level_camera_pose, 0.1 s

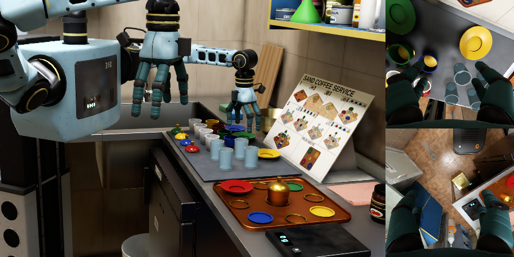R -52 191 861, 0 100 0, 37 0 93, 112, tips 19 -66 131, 19 66 131, -19 66 131, -19 -66 131. L 185 412 1564, 4 100 2, 56 -1 -83, 91, tips 19 54 131, 19 -53 131, -19 -53 131, -19 53 131. Base. Camera 526, 1 27 96, 100 -3 0
R487548465500600500537500593112t500500500i500500500m500500500r500500500 L546603641504600502556499417091t500500500i500500500m500500500r500500500 B500500500

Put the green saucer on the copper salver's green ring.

L549603657504600504572500430090t500501500
